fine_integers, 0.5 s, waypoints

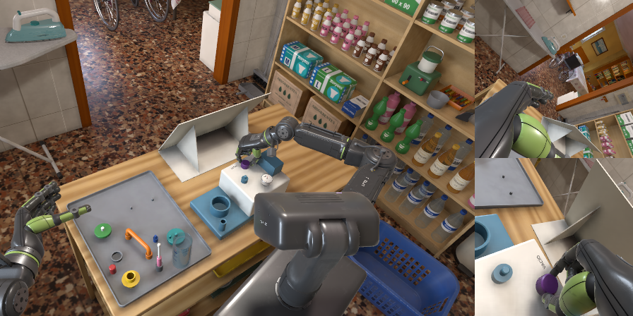R 443 -448 147, 0 -2 -100, 93 37 -1, 14, tips 12 27 124, 15 66 125, 6 45 63, -10 42 56, -22 42 51. L 483 160 432, 7 -100 0, -97 -7 25, 96, tips 15 12 123, 21 -106 124, 4 -106 125, -13 -107 122, -28 -104 102. Base. Camera -7 330 1060, 38 -60 -71, -75 -65 15
44290,-44819,14739,17588,25964,-241,1378,1211,2661,12369,1541,6594,12530,628,4484,6317,-1040,4213,5645,-2193,4156,5103,48323,15996,43244,13667,-9811,10746,9600,1505,1197,12309,2111,-10565,12424,397,-10618,12530,-1255,-10690,12154,-2814,-10437,10222,0,0,0

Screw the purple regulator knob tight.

44080,-44639,14702,26137,17291,-109,0,2214,5876,11169,2091,3327,11102,628,4487,6310,-1061,4236,5628,-2140,4141,5148,48258,16053,43271,13652,-9803,10763,9600,1502,1195,12310,2112,-10563,12425,397,-10616,12531,-1257,-10692,12153,-2815,-10436,10223,-9,7,0
